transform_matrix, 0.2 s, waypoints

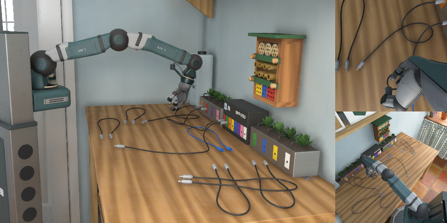R 512 -322 88, -80 6 -60, 59 24 -77, 9, tips 18 30 106, 18 65 107, 6 43 75. Base. Camera -735 -1617 479, 67 71 -22, 73 -69 2
matrix: -0.096 0.591 -0.801 0.512 0.969 0.241 0.061 -0.322 0.229 -0.770 -0.595 0.088; gripper: 0.009; thumb: 0.018 0.030 0.106; index: 0.018 0.065 0.107; middle: 0.006 0.043 0.075
base: 0.000 0.000 0.000

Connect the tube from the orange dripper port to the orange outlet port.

matrix: -0.630 0.230 -0.742 0.503 0.587 0.767 -0.260 -0.278 0.509 -0.599 -0.618 0.086; gripper: 0.010; middle: 0.006 0.044 0.075
